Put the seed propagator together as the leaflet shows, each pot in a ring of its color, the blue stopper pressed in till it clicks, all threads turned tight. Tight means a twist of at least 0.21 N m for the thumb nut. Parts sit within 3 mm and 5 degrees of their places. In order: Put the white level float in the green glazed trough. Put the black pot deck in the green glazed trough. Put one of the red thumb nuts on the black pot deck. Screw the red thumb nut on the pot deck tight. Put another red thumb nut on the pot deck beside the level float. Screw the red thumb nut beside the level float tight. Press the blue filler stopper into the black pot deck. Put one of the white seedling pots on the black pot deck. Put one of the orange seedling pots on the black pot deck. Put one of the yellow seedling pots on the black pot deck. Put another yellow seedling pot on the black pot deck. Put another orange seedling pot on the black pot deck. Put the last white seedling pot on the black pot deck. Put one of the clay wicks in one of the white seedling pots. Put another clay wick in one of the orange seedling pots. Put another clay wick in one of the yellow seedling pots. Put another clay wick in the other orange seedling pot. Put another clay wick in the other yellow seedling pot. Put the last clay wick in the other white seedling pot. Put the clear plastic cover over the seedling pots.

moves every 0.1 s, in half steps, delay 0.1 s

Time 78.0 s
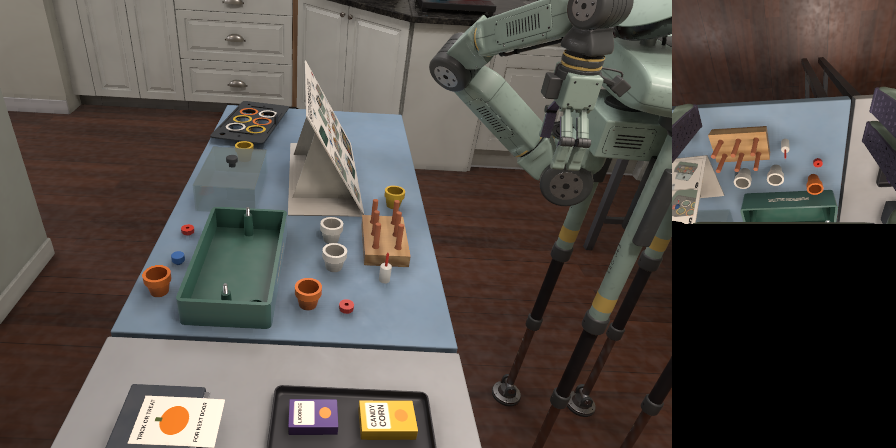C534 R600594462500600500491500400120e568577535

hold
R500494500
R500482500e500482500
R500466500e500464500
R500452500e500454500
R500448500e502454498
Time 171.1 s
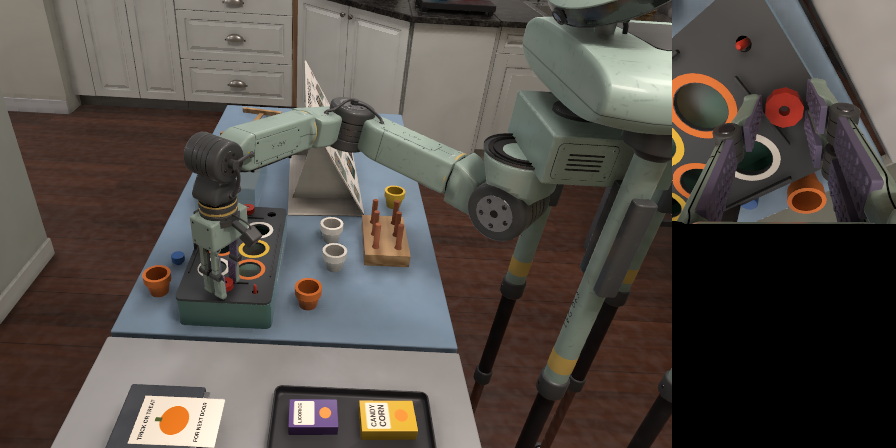C534 R455652437500600500451500413035e510604507

R500502500500394500500
R500500500500394500500
R500500500500402500485
R500500500500440502500
R500500500500488502500
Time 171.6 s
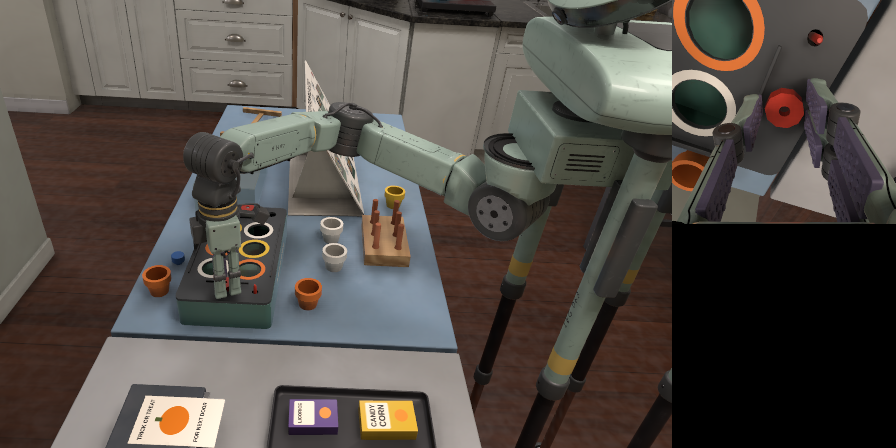C534 R455652436500600500551500414033e510607507

R500500500500544500500e500502500
R500500500500586498500
R500500500500604500500
R500500500500610500500
R500500500500610500504
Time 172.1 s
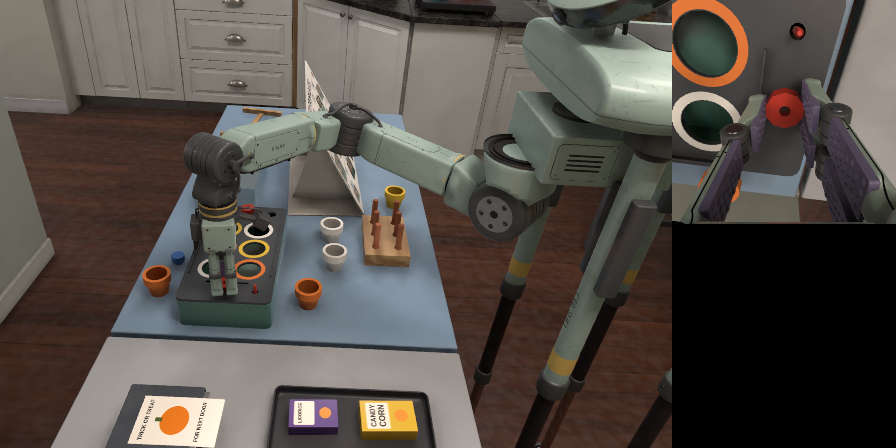C534 R455652437500600500504500400027e510606507

R500500498500608500500
R500500498500608500500e500492498
R500500498500610500500
R500500500500610500500
R498500500500608500500
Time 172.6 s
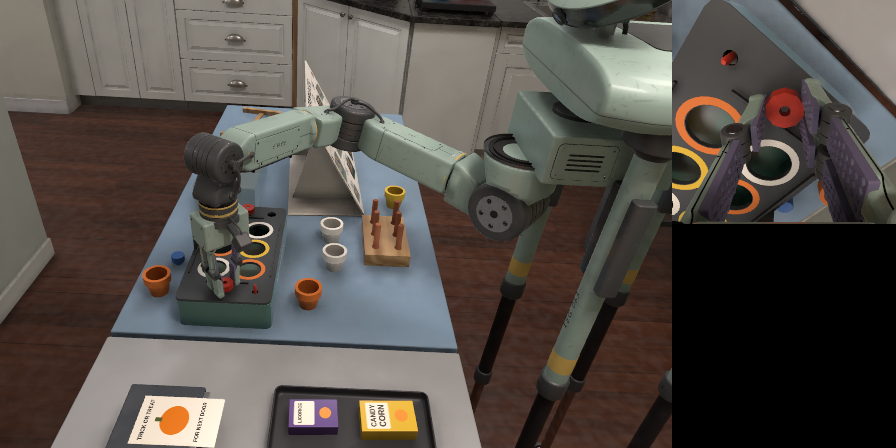C534 R455652437500600500416500445027e510603507

R498500500500608500500
R498500498500610500500e502488500
R498500500500608500500
R498500500500608500500
R498500500500610500500
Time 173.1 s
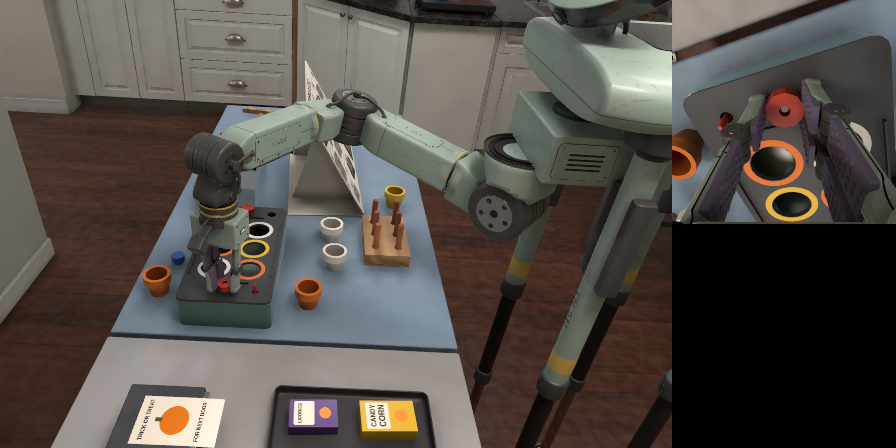C534 R455652436500600500409500542027e511599507

R498500500500608500500
R498500500500606500500e502488498
R498500500500610500500
R498500500500608500500
R498500502500608500500
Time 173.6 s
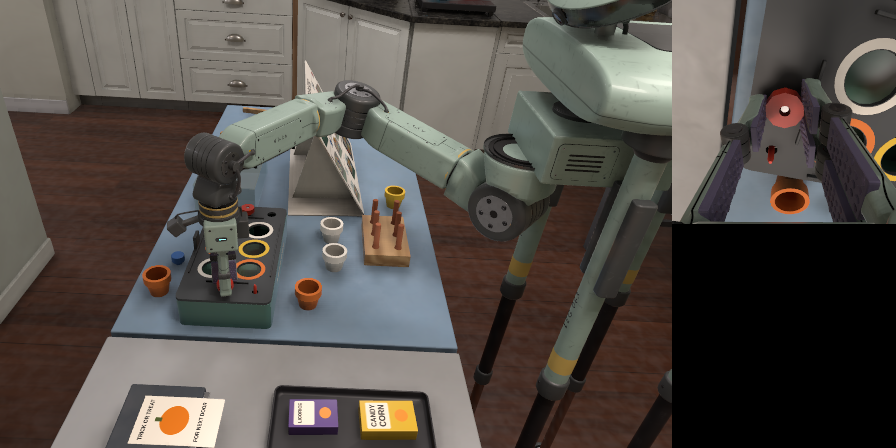C534 R455653436500600500489500599027e512595506

R498500502500608500500
R500500502500610500500
R500500502500610500500
R500500502500610500500e503480495
R500500500500608500500
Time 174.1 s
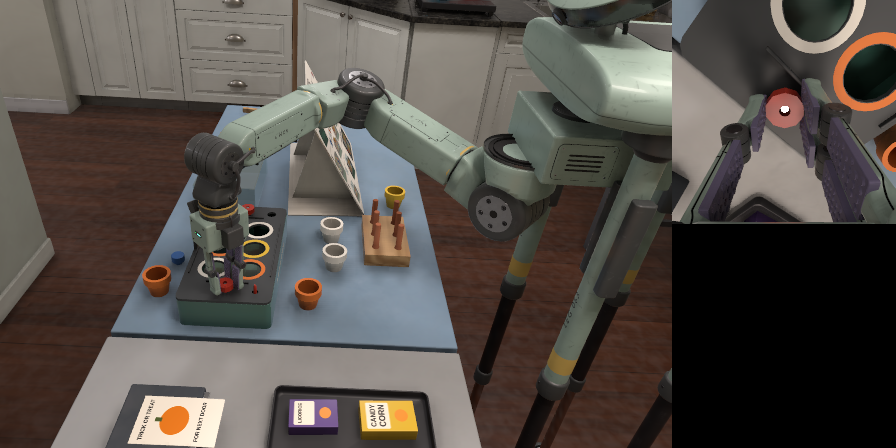C534 R455653436500600500579500561027e513589505

R500500500500608500500
R500500500500608500500
R500500500500600500500
R500500500500564500500
hold
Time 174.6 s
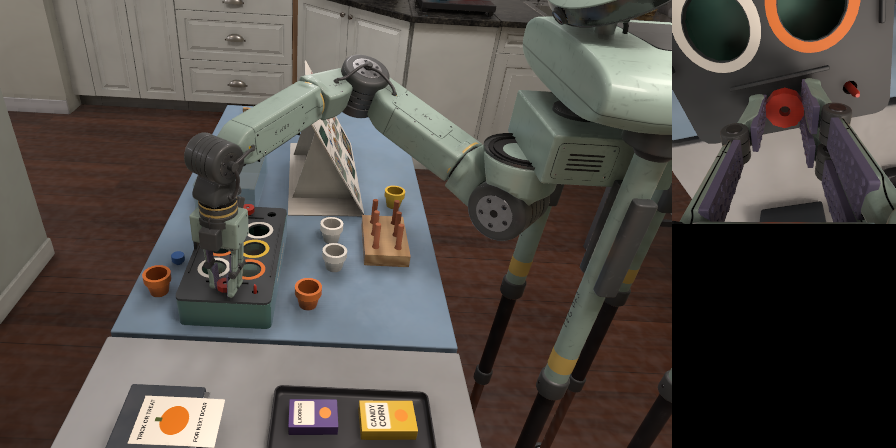C534 R455653436500600500594500467027e515582504

R500500500500504500500
hold
hold
R500500500500498500510
R500500500500490500508
R500500500500454500500
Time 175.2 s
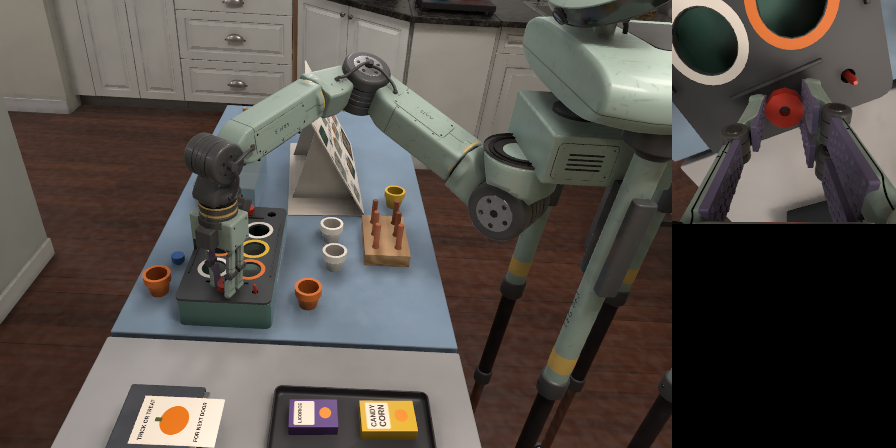C534 R455653436500600500591500458027e515581503

R500500500500414500500
R500500500500396500500
R500500500500394500500e494532509
R500500500500392500500
R500502500500392500500
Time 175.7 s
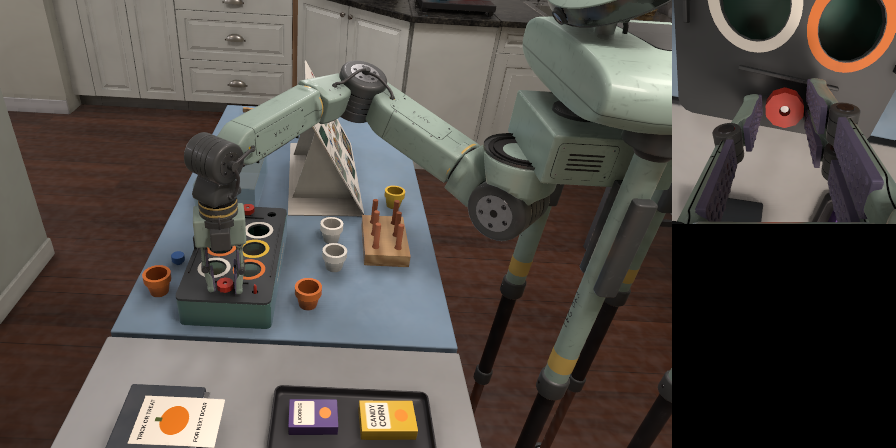C534 R455652436500600500596500529035e514587505

R500500500500392500500
R500500500500394500500
R500500500500394500500
R500500500500392500500
R500500500500392500500
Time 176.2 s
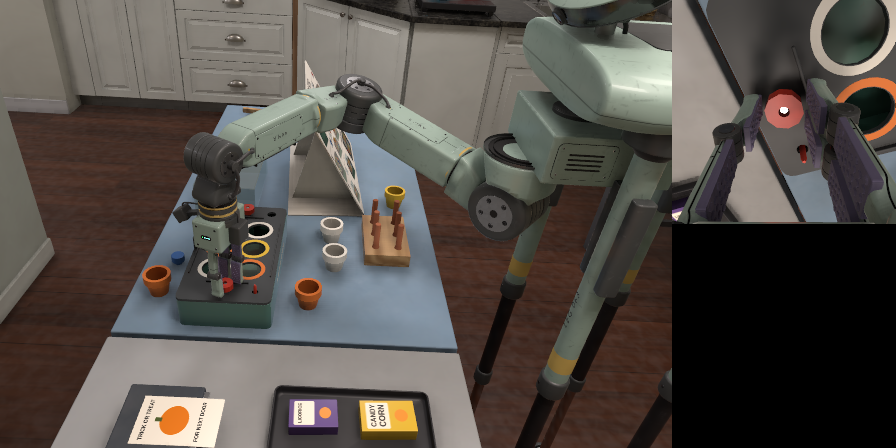C534 R455653436500600500526500597035e512593506

R500500500500394502500
R500500500500392500500
R500500500500392500500
R500500500500394500500
R502500500500394500500
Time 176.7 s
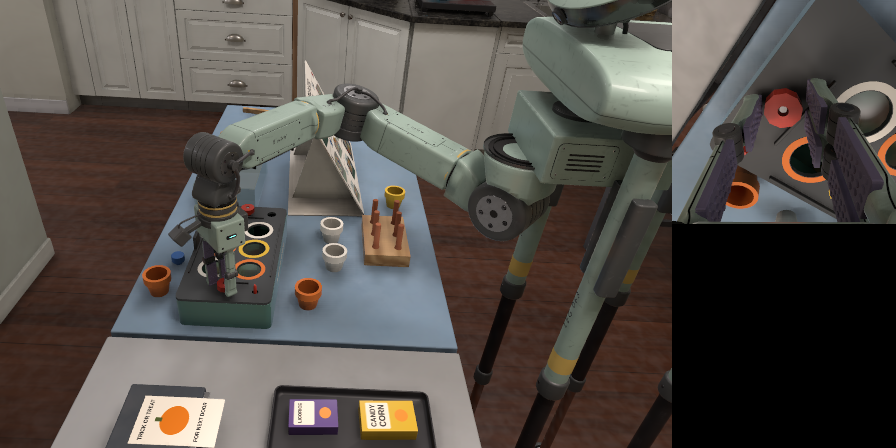C534 R455652436500600500432500573035e512598507

R500500500500394500500e496522501
R500500500500394500500
R500500500500394500500
R500500498500394500500
R500500500500394500500
